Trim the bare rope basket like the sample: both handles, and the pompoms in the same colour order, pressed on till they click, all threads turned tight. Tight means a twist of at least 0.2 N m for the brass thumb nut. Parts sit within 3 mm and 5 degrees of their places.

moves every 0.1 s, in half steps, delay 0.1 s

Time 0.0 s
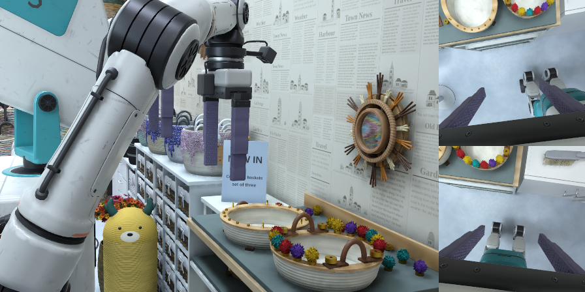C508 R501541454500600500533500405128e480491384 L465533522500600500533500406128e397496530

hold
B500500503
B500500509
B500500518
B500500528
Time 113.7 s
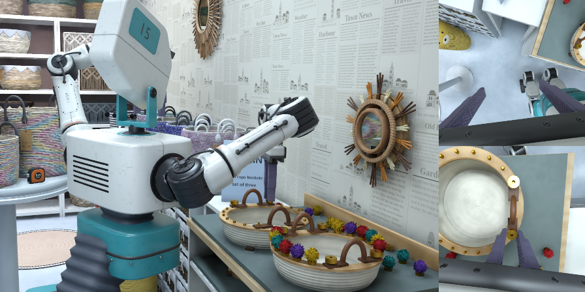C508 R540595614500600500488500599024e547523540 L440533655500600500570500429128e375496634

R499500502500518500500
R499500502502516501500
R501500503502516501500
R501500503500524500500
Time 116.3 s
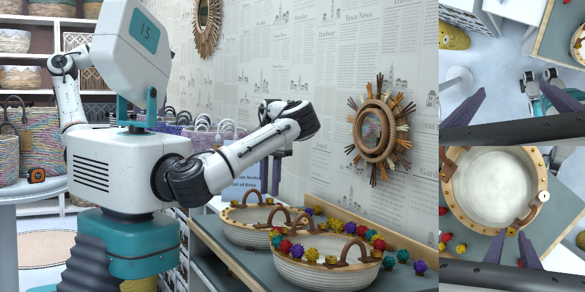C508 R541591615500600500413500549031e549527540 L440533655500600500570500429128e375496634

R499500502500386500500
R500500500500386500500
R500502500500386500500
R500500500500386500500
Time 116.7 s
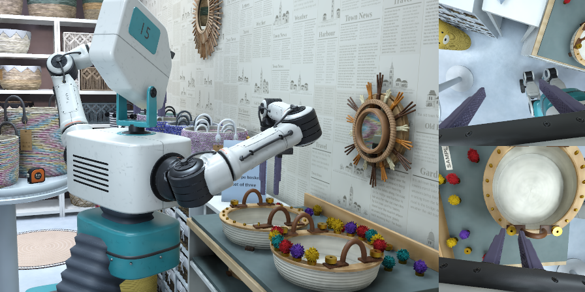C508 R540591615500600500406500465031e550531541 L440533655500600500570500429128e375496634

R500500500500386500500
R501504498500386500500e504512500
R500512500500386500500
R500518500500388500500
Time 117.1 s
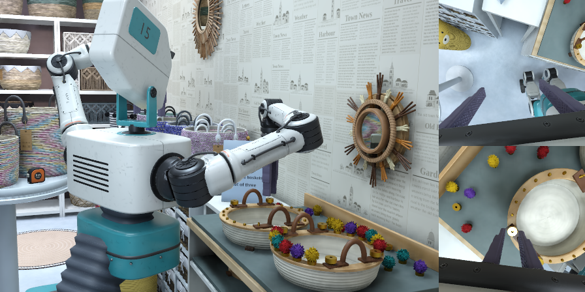C508 R541591615500600500467500406031e552534541 L440533655500600500570500429128e375496634

R500520500500388500500
R500514500500386500500
R500508500500386500500
R500502500500386500500e501506503
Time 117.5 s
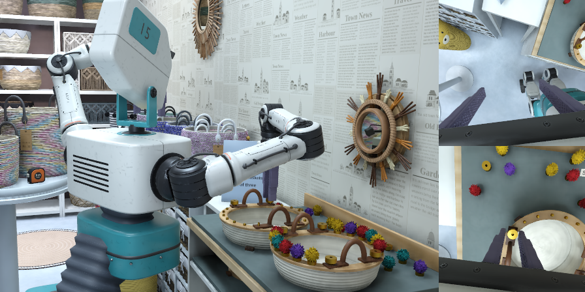C508 R541595615500600500551500414031e553539542 L440533655500600500570500429128e375496634

R500500500500386500500
R499498502501412498500
R500500500501460498500
R498500499500490500500
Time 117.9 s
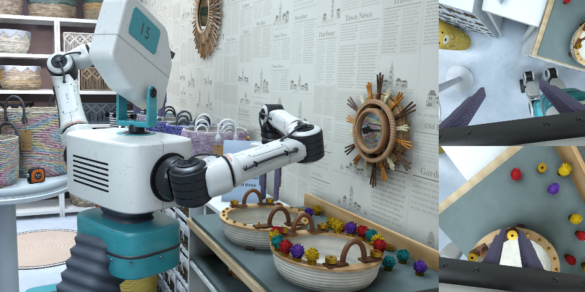C508 R541595615500600500595500468031e553540542 L440533655500600500570500429128e375496634

hold
hold
R500502500500502500469
hold
hold
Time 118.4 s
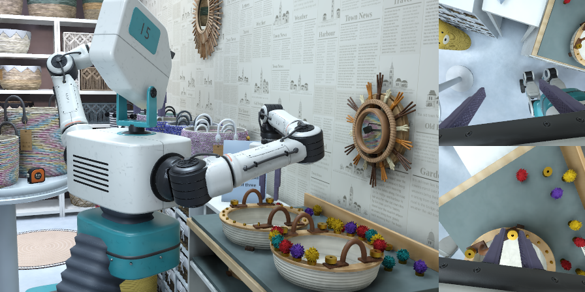C508 R540595615500600500595500469031e553540542 L440533655500600500570500429128e375496634

hold
hold
hold
R500500500500524500500
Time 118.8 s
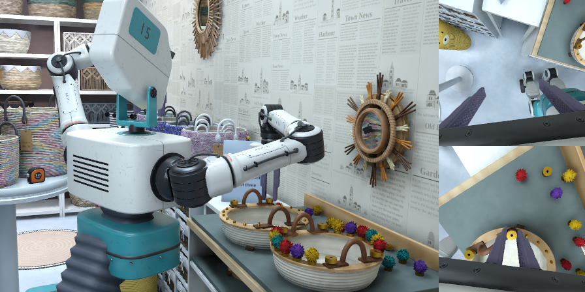C508 R541595615500600500595500469024e553540542 L440533655500600500570500429128e375496634

R500500500500570500500
R498500499499602502500
R498498499499610502500e496484498
R499498502500594500500
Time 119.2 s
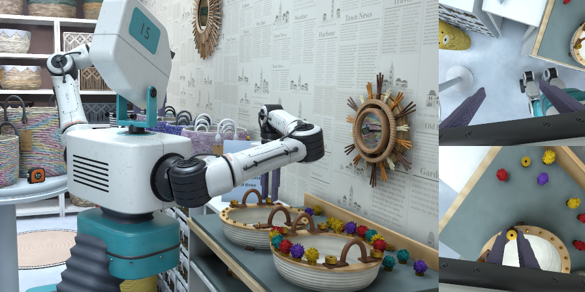C508 R540595615500600500565500424024e553539541 L440533655500600500570500429128e375496634

R500500500500462500500
hold
hold
hold
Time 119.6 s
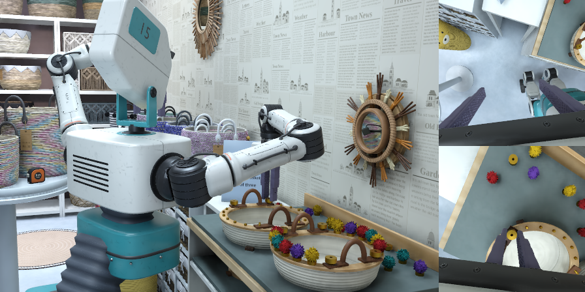C508 R540595615500600500569500428023e553539542 L440533656500600500570500429128e375496634

hold
R501500498500528500500
R501500498500558500500
R502500501500572500500
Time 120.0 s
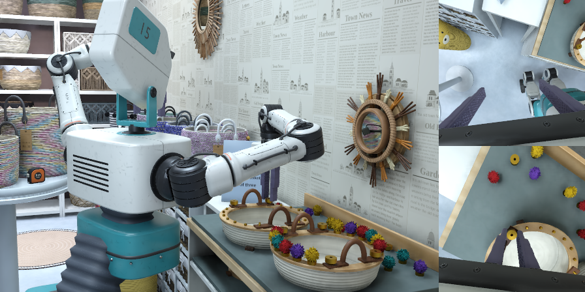C508 R540595615500600500558500419023e553539541 L440533656500600500570500429128e375496634

R502500501500574500500
R500500500502570501500
R497500501502562501500
R499500502500538500500
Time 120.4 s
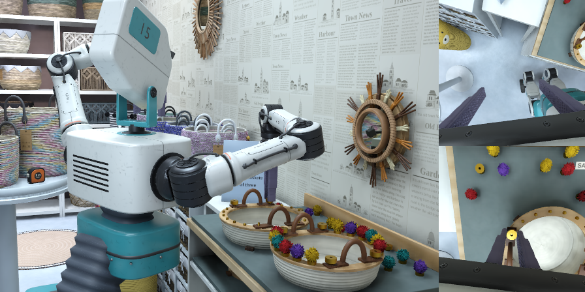C508 R541595614500600500510500400024e553538541 L440533655500600500570500429128e375496634

R502500501500514500500
hold
hold
R499500502500500500510
R499500502500500500506
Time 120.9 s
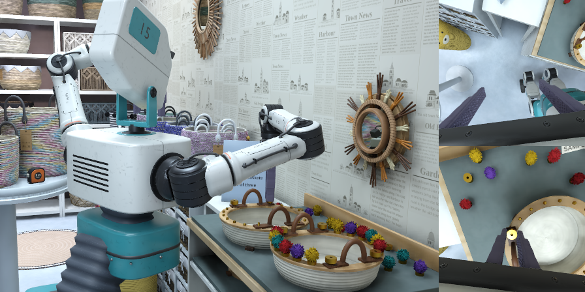C508 R541595615500600500499500400024e553538541 L440533655500600500570500429128e375496634

hold
hold
R502494501
R506468505
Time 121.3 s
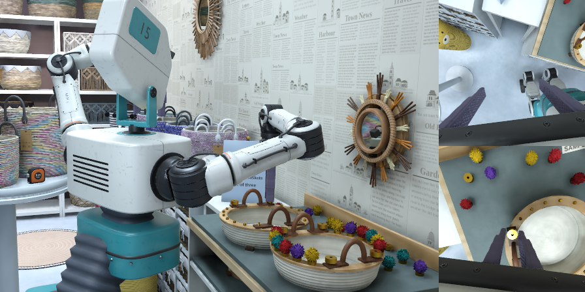C508 R541595615500600500498500400030e553537541 L440533655500600500570500429128e375496634

R516442517501496498500
R542450547502476492500
R568476575501452485500
R579512588503434479500
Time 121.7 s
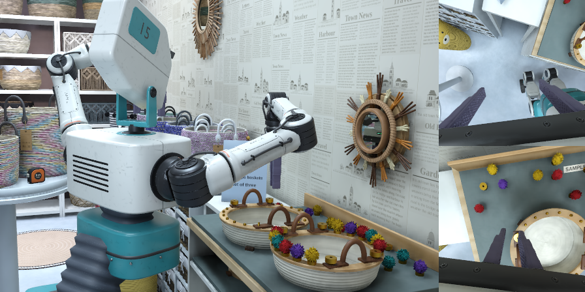C508 R549585625505600501517500401030e546534551 L440533655500600500570500429128e375496634

R580540591509424478500
R579556588512424479500
R575562583512430479500
R561556566510448485500
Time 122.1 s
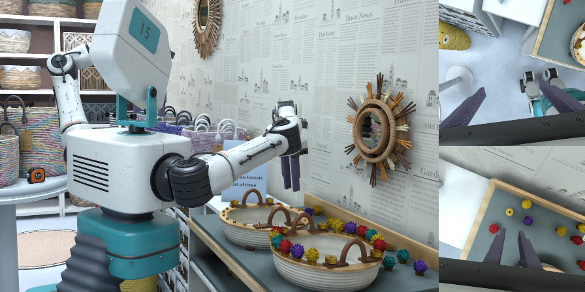C508 R566596644515598514566500425030e541542562 L440533655500600500570500429128e375496634

R543542548509468491500
R523522527
R509508509504496497500
R504500502
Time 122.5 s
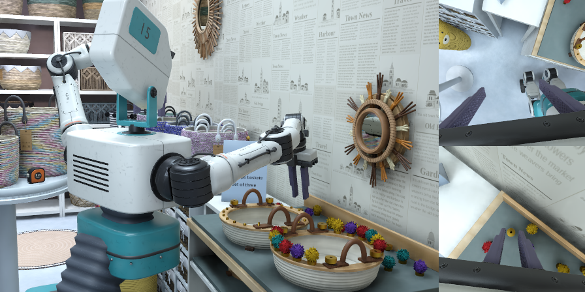C508 R572601650516597520577500436030e538546566 L440533655500600500570500429128e375496634

hold
R500502500500500500507
R500516500
R497532501
